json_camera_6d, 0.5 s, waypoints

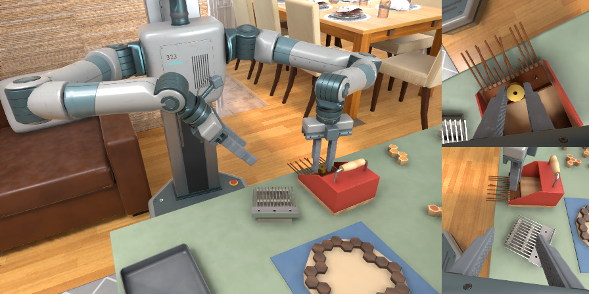R 65 12 852, 67 51 54, 27 51 -82, 71. L 307 61 983, 7 83 55, 99 -11 4, 29. Camera 653, -7 -84 -55
{"right": {"position": [0.065, 0.012, 0.852], "rotation": [0.691, -0.693, -0.207, 0.269, 0.512, -0.816], "gripper": 0.071}, "left": {"position": [0.307, 0.061, 0.983], "rotation": [-0.090, -0.540, 0.837, 0.993, -0.109, 0.037], "gripper": 0.029}}

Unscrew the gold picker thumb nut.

{"right": {"position": [0.065, 0.012, 0.852], "rotation": [0.691, -0.693, -0.207, 0.269, 0.512, -0.816], "gripper": 0.071}, "left": {"position": [0.307, 0.061, 0.983], "rotation": [-0.961, -0.094, 0.259, 0.267, -0.546, 0.794], "gripper": 0.023}}
